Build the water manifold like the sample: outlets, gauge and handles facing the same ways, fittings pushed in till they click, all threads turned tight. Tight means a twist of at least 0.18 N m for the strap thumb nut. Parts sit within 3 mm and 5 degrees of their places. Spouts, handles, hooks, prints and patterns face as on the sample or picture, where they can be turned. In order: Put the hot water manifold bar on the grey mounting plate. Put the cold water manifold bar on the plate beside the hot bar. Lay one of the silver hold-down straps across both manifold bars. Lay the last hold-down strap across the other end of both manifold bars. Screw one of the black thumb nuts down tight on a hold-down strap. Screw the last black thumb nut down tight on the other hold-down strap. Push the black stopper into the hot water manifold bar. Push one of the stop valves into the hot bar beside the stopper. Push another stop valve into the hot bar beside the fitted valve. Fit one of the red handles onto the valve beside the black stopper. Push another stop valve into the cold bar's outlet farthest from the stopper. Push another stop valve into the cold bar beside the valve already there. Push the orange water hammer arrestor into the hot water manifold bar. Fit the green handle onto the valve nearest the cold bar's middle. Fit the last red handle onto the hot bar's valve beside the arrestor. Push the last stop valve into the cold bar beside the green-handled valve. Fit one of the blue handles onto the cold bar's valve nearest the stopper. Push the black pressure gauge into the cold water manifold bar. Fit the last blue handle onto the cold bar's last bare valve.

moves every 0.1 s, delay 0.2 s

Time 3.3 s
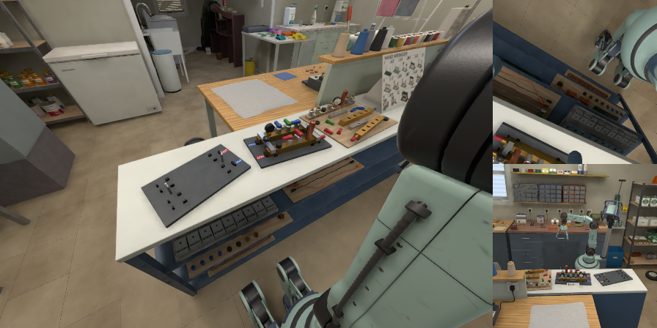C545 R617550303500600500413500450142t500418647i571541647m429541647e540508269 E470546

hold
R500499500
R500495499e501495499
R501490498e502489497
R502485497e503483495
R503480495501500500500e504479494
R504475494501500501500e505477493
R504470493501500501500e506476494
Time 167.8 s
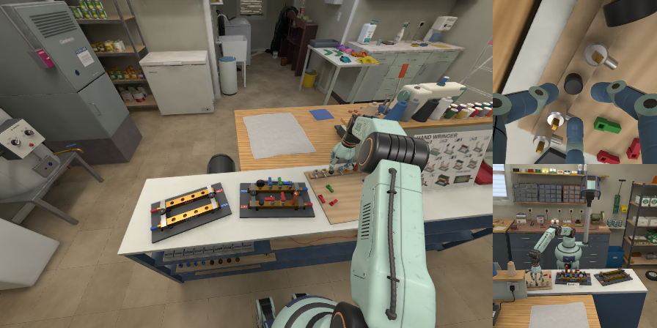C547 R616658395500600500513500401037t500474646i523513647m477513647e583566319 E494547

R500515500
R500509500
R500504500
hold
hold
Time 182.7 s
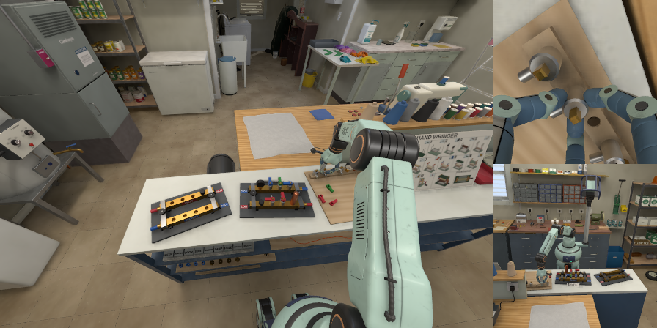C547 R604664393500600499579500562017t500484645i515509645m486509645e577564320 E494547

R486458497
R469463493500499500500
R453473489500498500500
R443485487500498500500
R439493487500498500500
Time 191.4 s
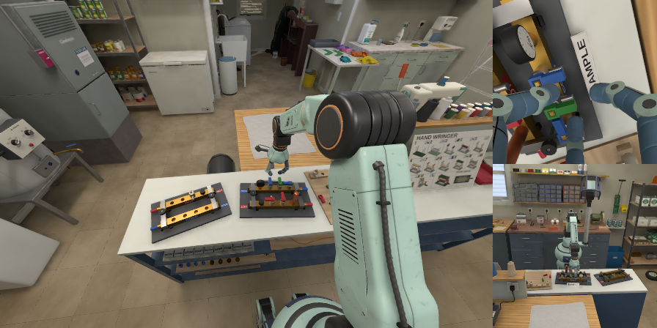C547 R537646379499600501574501568034t500475646i522512647m479512647e545536306 E494547

R558505514500502499500
R558505513500502499500
R558504513500502499500
R555504513
R547504511500501500500
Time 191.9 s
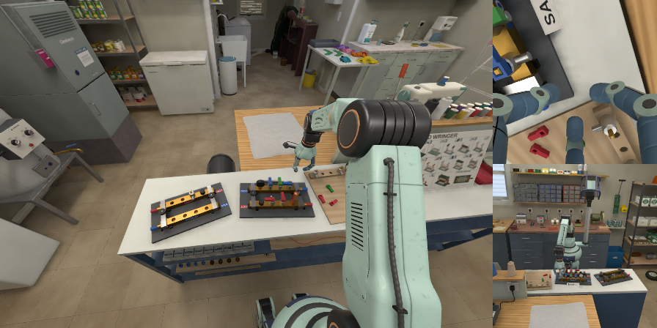C547 R569649386499600500577501564034t500475646i522512647m479512647e559542312 E494547

R536508508
R522515505500501499500
R510515503
R503507501
hold
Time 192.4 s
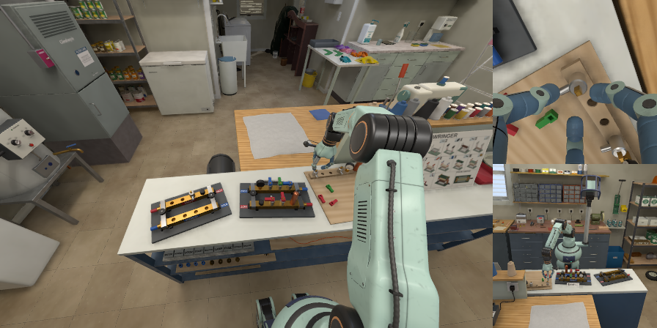C547 R591653391499600500578501562034t500475646i522512647m479512647e570552316 E494547

R500500500
hold
R500504500
R500510500
R500516500
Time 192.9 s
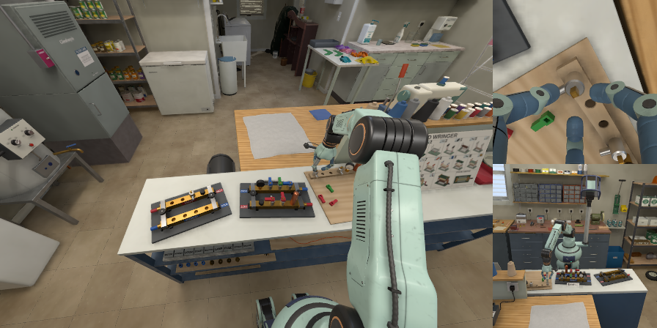C547 R592655391500600500578500562034t500475646i522512647m479512647e571553317 E494547

R500520500
R500519499
R500514500
R500507500
hold
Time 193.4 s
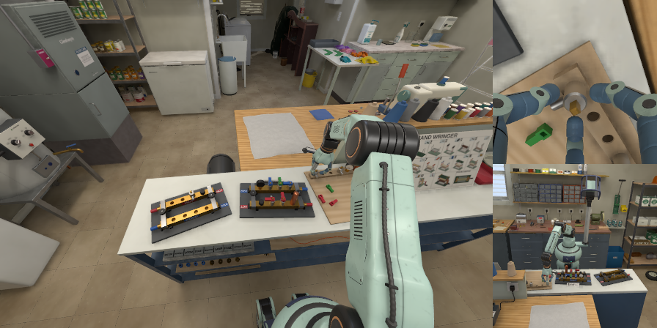C547 R592663391500600500578500562034t500475646i522512647m479512647e571558319 E494547

hold
R500500500
hold
Rt500512500i490494500m510494500
Rt500508497i490494496m510494496
Rt500503500i497498500m503498500
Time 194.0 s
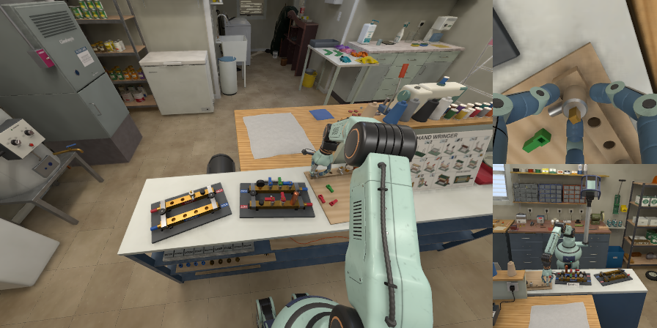C547 R592665391500600500578500562034t500475646i522512647m479512647e571558320 E494547

Rt500504499i495497498m505497498
Rt500518493i480489489m520489489
Rt500529483i466481474m534481474
Rt500532478i462478466m538478466
hold
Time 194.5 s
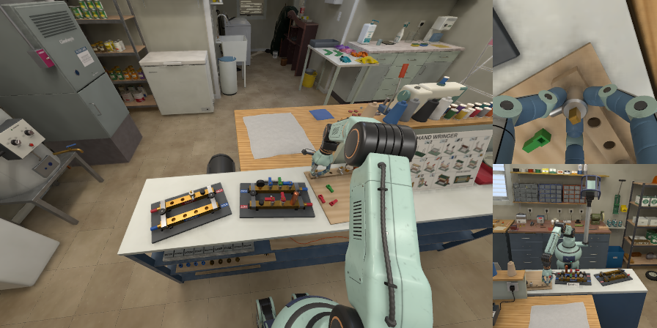C547 R592665391500600500578500562019t500483646i516509646m485509646e571559320 E494547

R500493500t500530480i463479467m537479467
R500481500
R496469499
R491460498
R478460494
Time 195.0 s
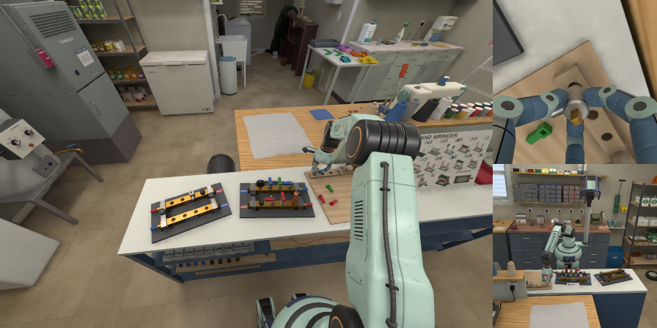C547 R592660391500600500578500562017t500485645i515509646m485509646e571557318 E494547

R461467490500499500500
R447479487500498500500
R440489486500498500500
R439496486500498500500
R439498485499497501500
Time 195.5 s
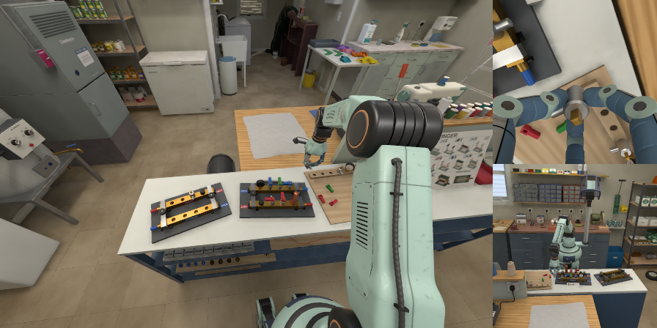C547 R576644387500600500577500563017t500485645i515509646m485509646e562542311 E494547

R439498485499497501500
R440498485500498500500
R440498485500498500500
R438498485500497501500
R438498486500497501500
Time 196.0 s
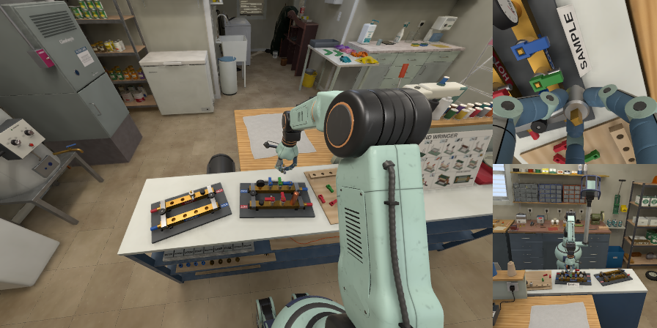C547 R540642379501600501574499567017t500485645i515509646m485509646e547535305 E494547

R440498486500497501500
R439498485500497501500
R439498485500497501500
R440498485499497500500
R441498485499497500500
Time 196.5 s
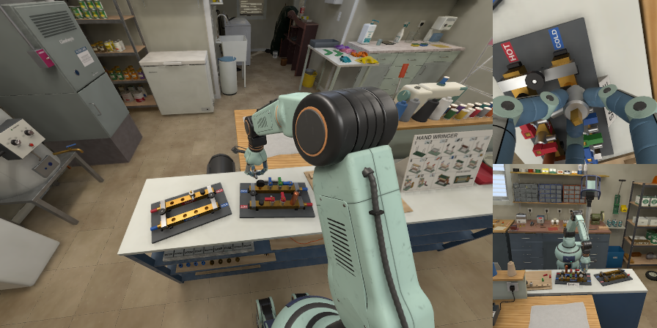C547 R506641371500600501570499571017t500485645i515509646m485509646e533533301 E494547

R439499485500497501500
R439499485500497501500
R439498485500497501500
R439498485
R439498486500498501500
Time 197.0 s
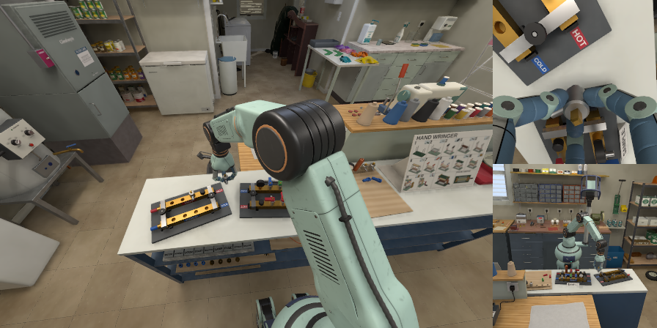C547 R476641363500600500567500575017t500485645i515509646m485509646e518537299 E494547

R439498485500497501500
R441501485
R441505485500498500500
R449514488500498500500
R463527492
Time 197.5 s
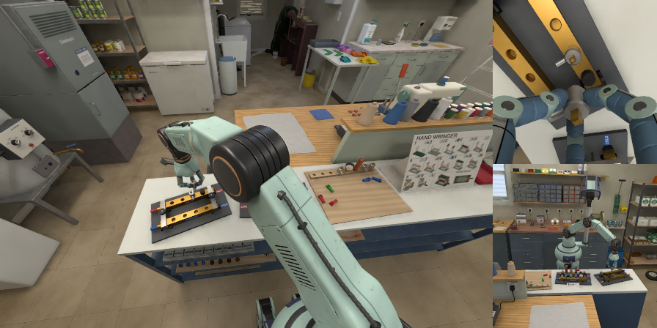C547 R440640355500600500563500577017t500485645i515509646m485509646e501548297 E494547

R479532495
R491530498
R498522500t500529481i462479466m538479466
R500509500
hold
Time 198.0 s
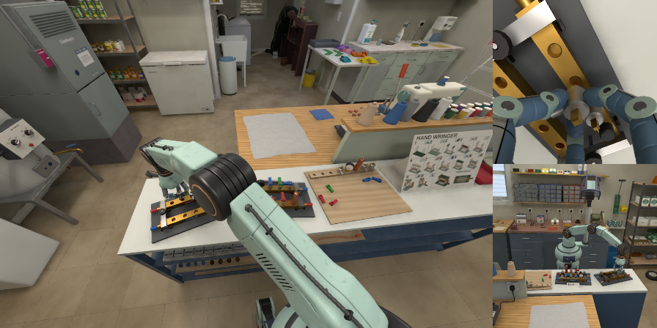C547 R426654351500600500562500578017t500485645i515509646m485509646e489564298 E494547

R500499500
hold
R500502500501498500500
R500505499501497500500
R500507499501497500500
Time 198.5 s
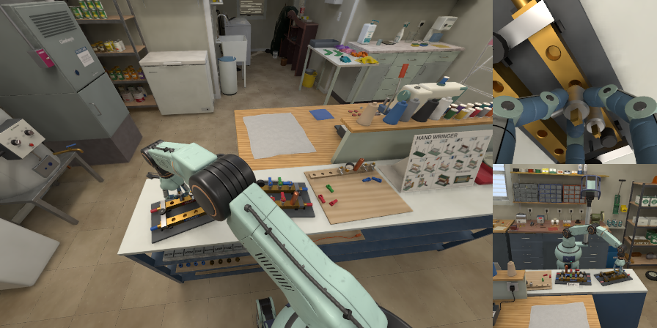C547 R426655351500600500562500579017t500485645i515509646m485509646e488565298 E494547

R500508500
R500509500
R500509500
R500509500
R500509500
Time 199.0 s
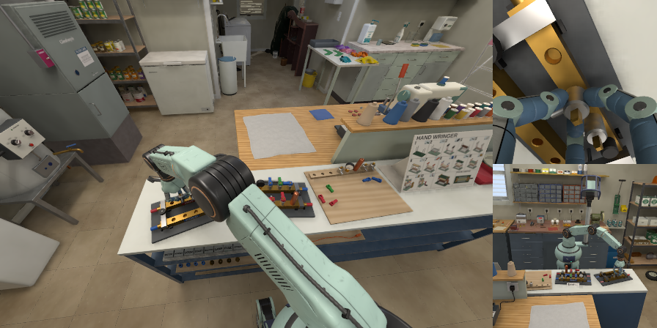C547 R425660351500600502559499581017t500485645i515509646m485509646e488566298 E494547

R500511500
R500515500
R500516500t500529480i463478467m537478467
hold
R500513500
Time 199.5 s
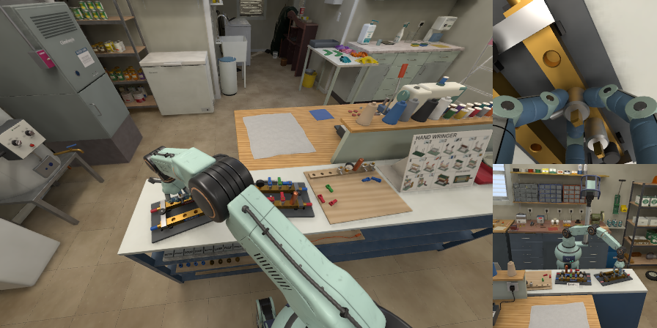C547 R425661352499600502559499581017t500485645i515509645m485509645e487568299 E494547

R500507500
R500503500
R500501500
R501500500
hold
hold
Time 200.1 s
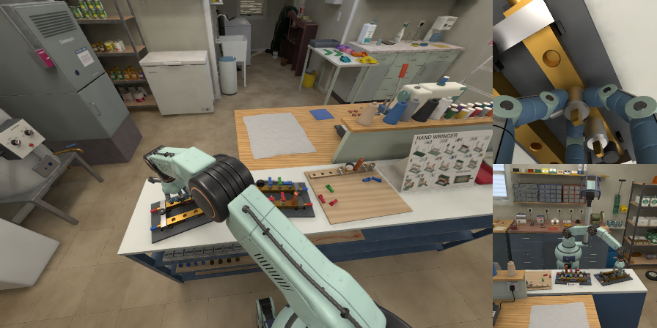C547 R425661351500600502559499581017t500485645i515508645m485508645e488567298 E494547

R500504500
R500508500
R500511500
R500514500500500500500
R500518500
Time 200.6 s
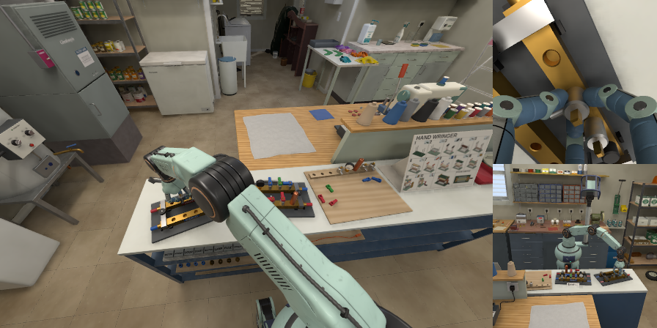C547 R425661352499600502559499581017t500484645i515508645m485508645e487567299 E494547

R501521500500500500500
hold
hold
Ri463479468m536479469
R500518500
